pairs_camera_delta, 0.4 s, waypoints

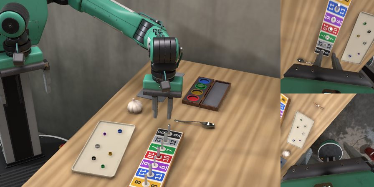R -311 0 1054, 0 86 51, -89 23 -40, 110. L 67 62 1168, 1 87 49, -99 -8 15, 30. Camera 764, 0 -86 -51

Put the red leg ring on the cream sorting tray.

R: position x=-1 y=+0 z=+0 rotation rx=+0.0 ry=+0.0 rz=-0.1 | L: position x=-12 y=+76 z=-52 rotation rx=+1.5 ry=+6.7 rz=+4.3
